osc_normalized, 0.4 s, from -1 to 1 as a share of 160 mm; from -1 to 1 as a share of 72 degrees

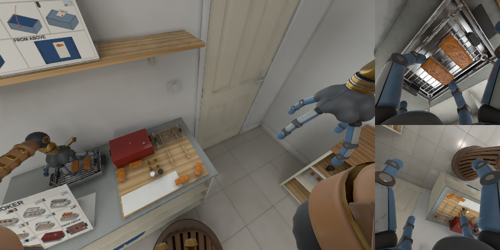R 355 -479 530, 0 0 -100, 0 100 0, 195, tips 0 -110 179, 109 0 179, 0 109 179, -109 0 179. L 582 659 80, 0 0 -100, 34 -94 0, 195, tips 0 142 158, 50 0 181, 0 -139 161, -52 0 182. Base. Camera 112 -9 906, 66 -8 -75, -12 -99 0

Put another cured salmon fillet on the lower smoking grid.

[0.003, 0.001, 0.000, 0.000, 0.000, 0.000, -1.00, 0.000, 0.000, 0.000, 0.000, 0.000, 0.000, 0.000, 0.000, 0.000, 0.000, 0.000, 0.000, 0.007, -0.008, -0.079, -0.001, 0.001, -0.006, -1.00, 0.000, 0.000, 0.000, 0.000, 0.000, 0.000, 0.000, 0.000, 0.000, 0.000, 0.000, 0.000, 0.000, 0.000, 0.000]
